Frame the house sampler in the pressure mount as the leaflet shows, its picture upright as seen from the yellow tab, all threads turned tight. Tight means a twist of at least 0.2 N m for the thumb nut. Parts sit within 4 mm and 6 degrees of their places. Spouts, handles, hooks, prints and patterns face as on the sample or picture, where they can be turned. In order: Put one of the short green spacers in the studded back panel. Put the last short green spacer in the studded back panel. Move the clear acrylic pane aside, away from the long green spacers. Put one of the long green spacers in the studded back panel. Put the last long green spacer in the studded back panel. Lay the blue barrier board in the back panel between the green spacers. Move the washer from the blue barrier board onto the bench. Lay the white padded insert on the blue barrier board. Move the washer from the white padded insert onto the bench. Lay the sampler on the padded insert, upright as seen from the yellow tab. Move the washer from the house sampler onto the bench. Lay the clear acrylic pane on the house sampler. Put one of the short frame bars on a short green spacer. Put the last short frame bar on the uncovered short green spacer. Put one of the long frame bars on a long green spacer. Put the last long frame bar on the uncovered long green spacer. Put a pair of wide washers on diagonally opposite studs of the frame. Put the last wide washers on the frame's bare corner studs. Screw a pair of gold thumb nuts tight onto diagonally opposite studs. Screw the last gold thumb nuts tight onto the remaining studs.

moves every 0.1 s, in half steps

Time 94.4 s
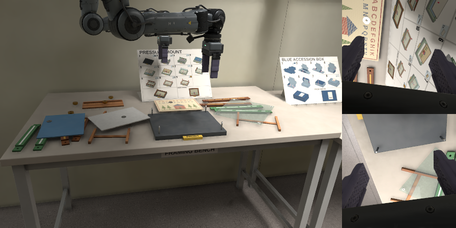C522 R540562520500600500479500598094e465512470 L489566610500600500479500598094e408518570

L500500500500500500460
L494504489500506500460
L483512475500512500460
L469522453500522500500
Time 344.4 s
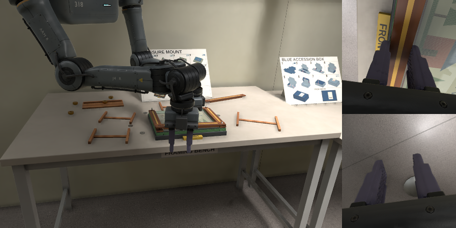C522 R509600428500600500600500496040e426549455 L522610496500600506478494597027e466559563

hold
L500500498504498501500
L500504498
R500500500 L502502498
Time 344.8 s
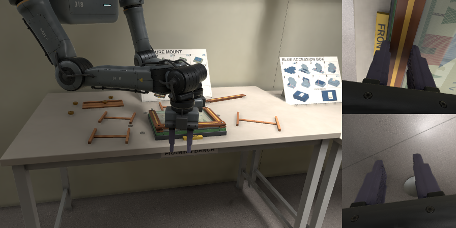C522 R509600428500600500600500496040e426549456 L522610496499599511479489597027e471558563

L504502497
L504502499498498498500
L502504498487498496500
L500508498479498494500
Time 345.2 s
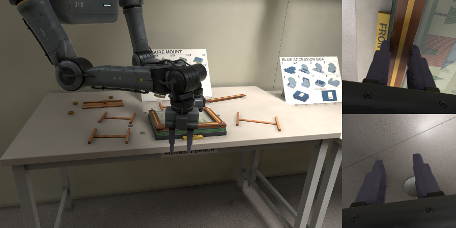C522 R509600428500600500600500496040e426549456 L523611496500600504478496598027e468559563

L498506500
L500502500496500499500
hold
hold
hold
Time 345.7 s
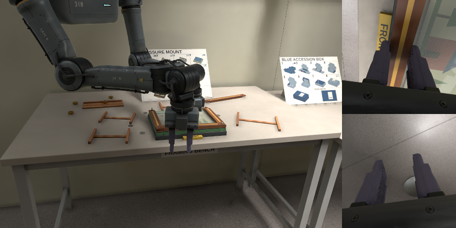C522 R509600428500600500600500496040e426549456 L523611496501600500478500598027e464560564

hold
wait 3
L500496500
L500494500
L500500500
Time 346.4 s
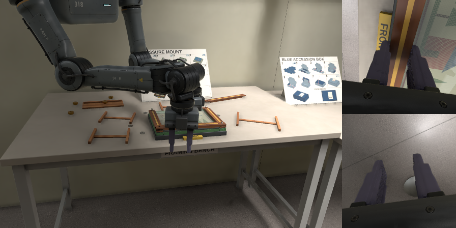C522 R509600428500600500600500496040e426549456 L523611496501600500478500598027e464560564

L500506500
L500506500
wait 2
L500500500500500502513
hold
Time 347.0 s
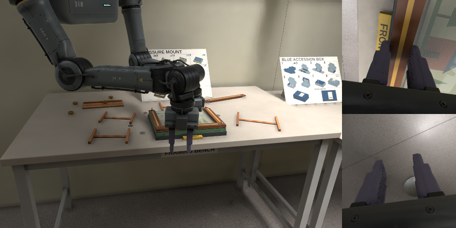C522 R509600428500600500600500496040e426549456 L523611496502600501478500598027e465560564

hold
hold
hold
hold
hold
